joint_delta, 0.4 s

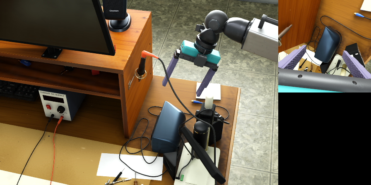R joints 56 99 201 15 -81 65, 545 -622 205, 38 -11 -92, -78 49 -38, 118. Torso joints 567. Camera 1164 249 1149, -34 -66 -67, -87 49 -4

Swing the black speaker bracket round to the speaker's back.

R541452581654374587500
